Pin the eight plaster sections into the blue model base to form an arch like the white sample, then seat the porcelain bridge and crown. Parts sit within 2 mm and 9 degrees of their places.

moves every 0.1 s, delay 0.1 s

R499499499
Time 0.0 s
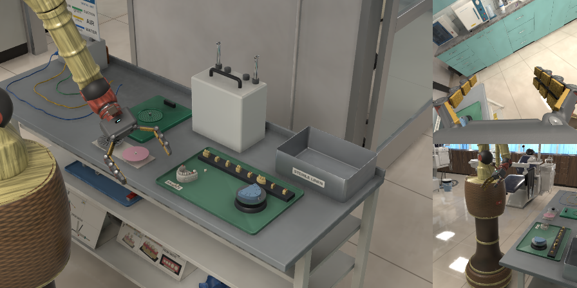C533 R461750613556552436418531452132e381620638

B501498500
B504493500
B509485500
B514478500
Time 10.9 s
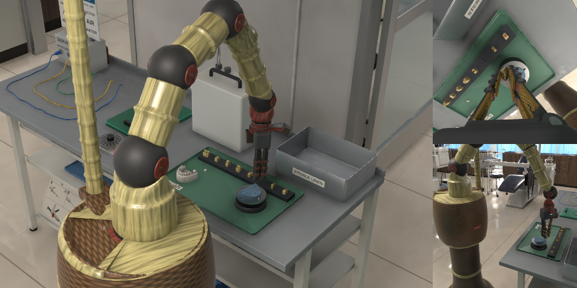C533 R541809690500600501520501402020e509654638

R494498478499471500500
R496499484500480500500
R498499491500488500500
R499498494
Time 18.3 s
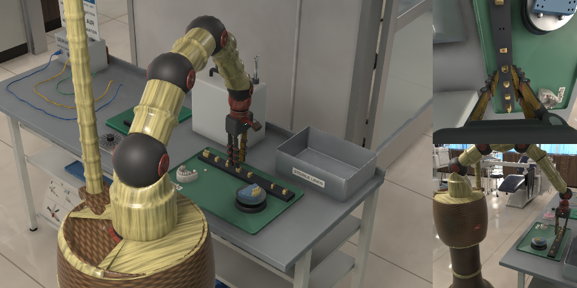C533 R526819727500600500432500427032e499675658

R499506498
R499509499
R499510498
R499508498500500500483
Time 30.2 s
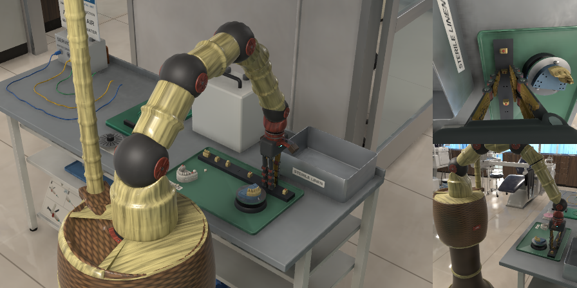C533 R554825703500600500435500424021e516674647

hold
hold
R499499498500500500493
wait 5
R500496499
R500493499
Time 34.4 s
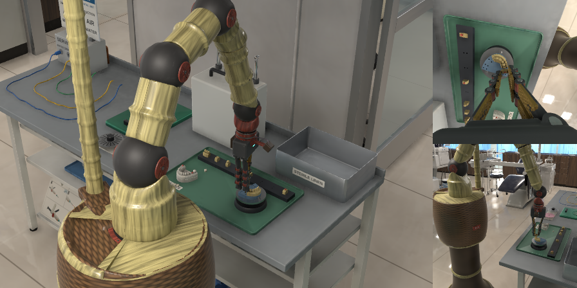C533 R530811681500600500452500413017e503651636

R501500498
R500500498
R499501498
R499502499
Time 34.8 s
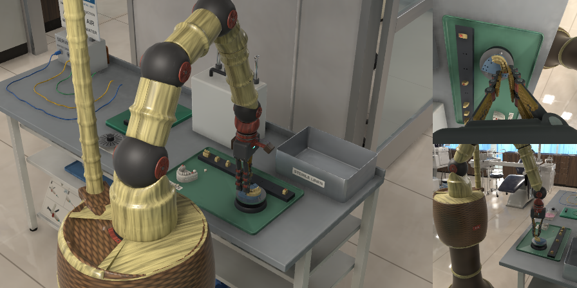C533 R530812681500600500451500413017e504652636

R499503499
R499503498
R500503498
R500502498
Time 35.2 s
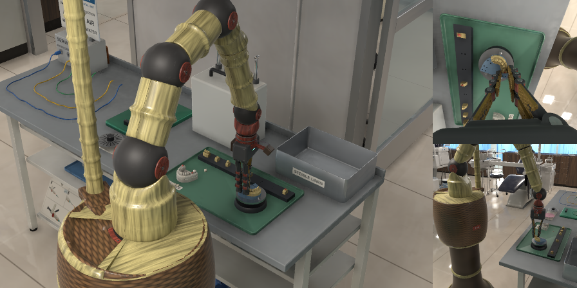C533 R530814681500600500452500413017e504653637

R500502499
R500501499
R500498499
hold
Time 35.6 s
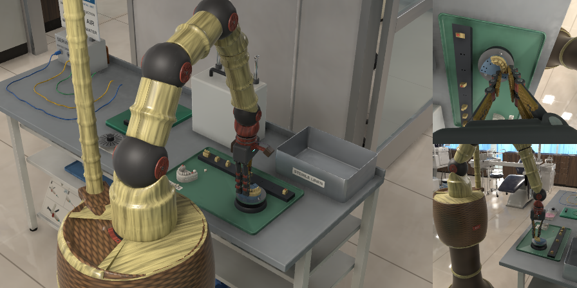C533 R530815681500600500451500413017e505654637

hold
hold
hold
hold
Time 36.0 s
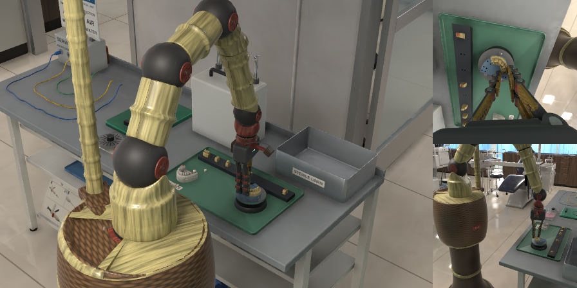C533 R530815681500600500451500413017e505654637

R499498498500500500510
R499498498500500500507
hold
hold
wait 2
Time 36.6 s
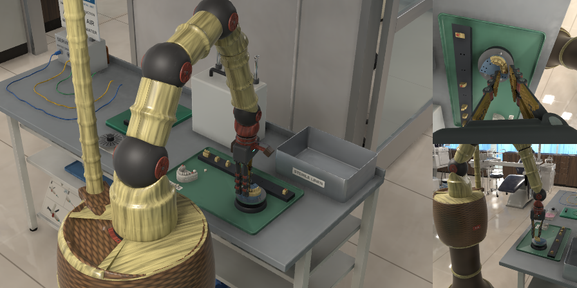C533 R530815681500600500451500413024e505654637

R500496499
R500492499500500500508
R500485499
R499481499
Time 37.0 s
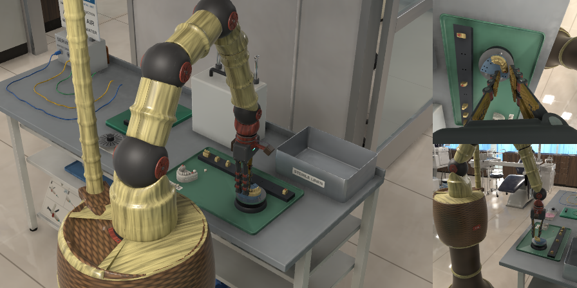C533 R530813681500600500451500413024e504653637

R497483504
R494488512500501500500
R490494527500503500500
R484498540500504500500
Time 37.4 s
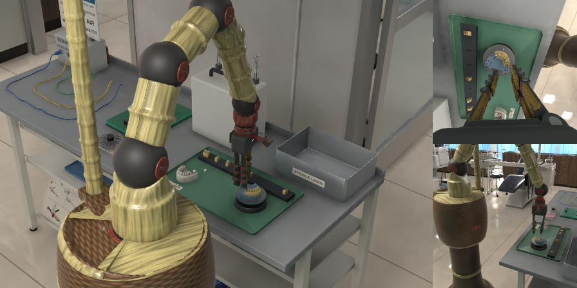C533 R528808685500600500450500413032e502649636

R480499552500505500500
R477499558500506500500
R476498560501506500500
R477498559501506500500
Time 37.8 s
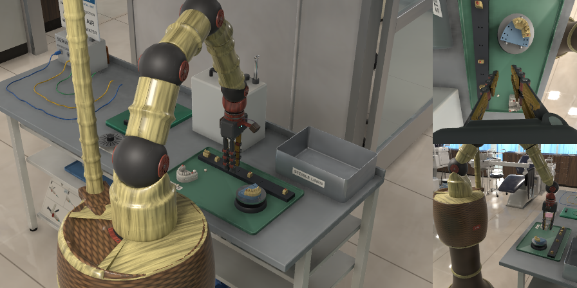C533 R519808708500600499444499417032e496655645

R478499557501506500500
R479503553501506500500
R482510546502505500500
R485517537502504500500
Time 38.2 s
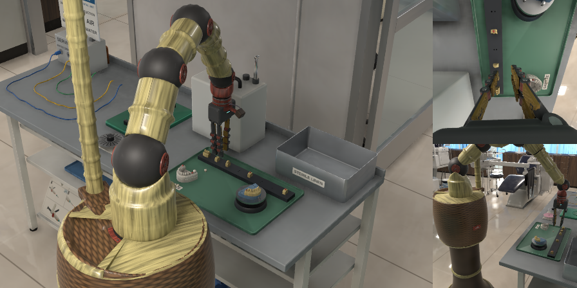C533 R510809732500600499437499423032e489667657

R490519526
R494517516501501500500
R497511507
R498505501
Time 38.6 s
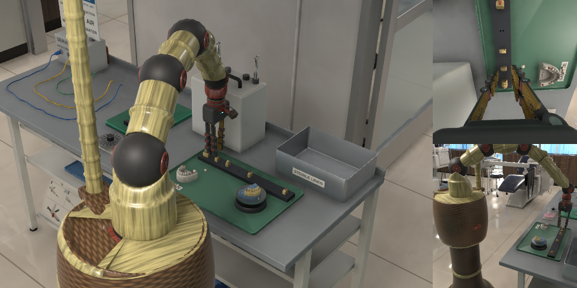C533 R506818743500600499434499425032e486679664

hold
R500498498
hold
hold
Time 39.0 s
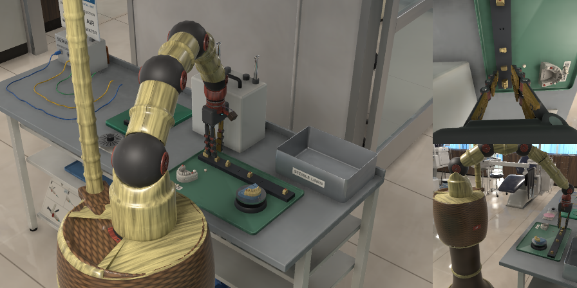C533 R506818743500600500434500425032e486681664

hold
hold
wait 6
R500499498
R500502498
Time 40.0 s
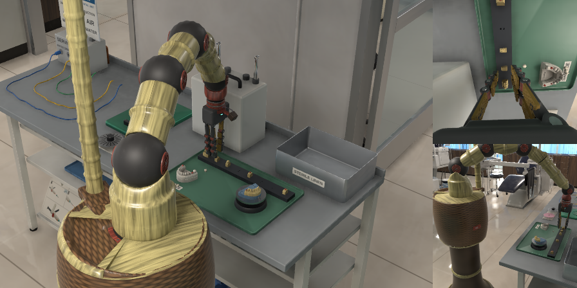C533 R506818743500600500434500425032e486681664

R500507499
R499510499
R499510499
R499508498500500500482
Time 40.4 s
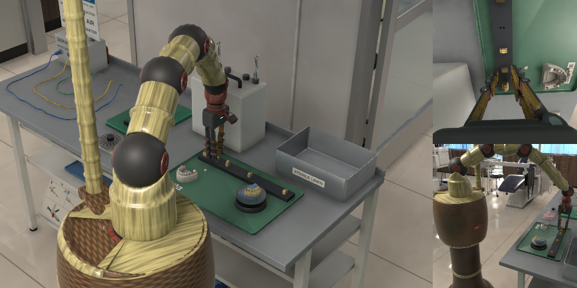C533 R506822743500600500434500425032e486684665

R500504498
R500501498
hold
hold
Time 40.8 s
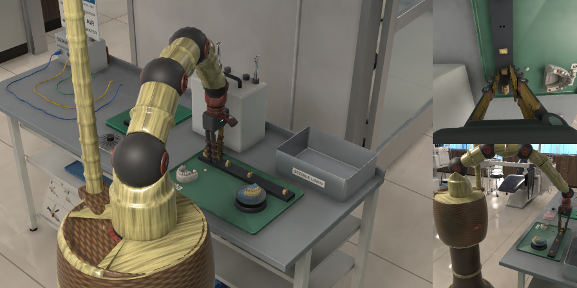C533 R506825743500600500434500425023e487686666

R499498498501500500492
hold
hold
R500498498500500500493
